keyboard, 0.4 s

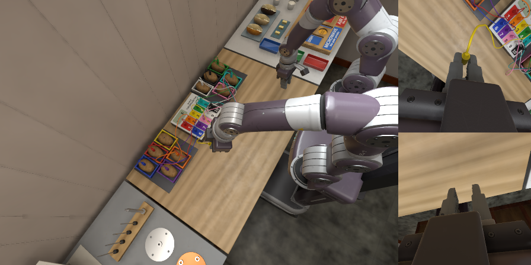R 322 903 616, 17 98 -13, 63 0 78, 25. L -28 664 234, -25 96 7, -2 -8 100, 11. Base. Camera 1017, -11 92 38, 99 12 0

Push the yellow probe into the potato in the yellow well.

R> a1 L> a32 f84 w14 k1 e5 x11
